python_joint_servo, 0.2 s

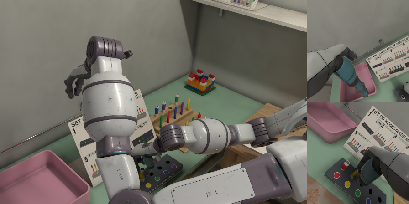R joints 48 10 -61 97 6 -84 55, 630 155 92, -2 -1 -100, 99 12 -2, 6, tips 22 37 153, 24 72 155, 9 56 79. L joints 67 44 -28 104 47 -96 29, 752 316 465, 0 0 -100, -100 0 0, 119, tips 22 14 152, 30 -130 154, 6 -130 154. Torso joints 541. Base. Camera 22 889 1050, 52 -67 -54, -77 -64 6
right.servo_j([0.845, 0.173, -1.065, 1.687, 0.107, -1.473, 0.963])
right.gripper.move(0.006)
right.move_thumb(0.022, 0.037, 0.153)
right.move_index(0.024, 0.072, 0.155)
right.move_middle(0.009, 0.056, 0.079)
left.servo_j([1.170, 0.767, -0.485, 1.807, 0.815, -1.683, 0.514])
left.gripper.move(0.119)
left.move_thumb(0.022, 0.014, 0.152)
left.move_index(0.030, -0.130, 0.154)
left.move_middle(0.006, -0.130, 0.154)
torso.move(0.541)
base.move(0.000, 0.000, 0.000)

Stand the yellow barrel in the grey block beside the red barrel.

right.servo_j([0.838, 0.173, -1.067, 1.677, 0.100, -1.458, 0.966])
right.gripper.move(0.000)
right.move_thumb(0.024, 0.047, 0.151)
right.move_index(0.026, 0.061, 0.152)
